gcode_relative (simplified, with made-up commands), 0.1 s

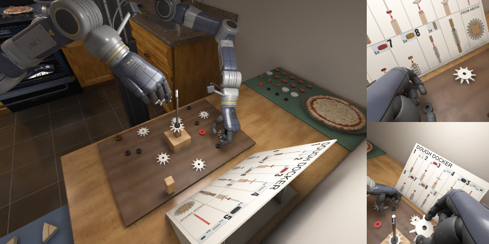R 541 -73 304, -12 35 -93, 95 31 0, 17, tips 15 24 124, 15 67 125, 7 45 62, -10 42 56, -22 42 51. L 615 119 60, -6 -40 -91, -99 14 0, 19, tips 17 -23 106, 17 -71 108, 6 -43 74, -10 -40 66, -21 -39 59. Base. Camera 878 -225 584, -57 39 -72, 55 84 2

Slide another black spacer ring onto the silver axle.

T1 G91 G1 X-1.9 Y8.0 Z3.9 A0.0 B0.0 C0.0 S1.4
T2 G91 G1 X2.2 Y2.5 Z-9.7 A0.0 B0.0 C0.0 S19.6
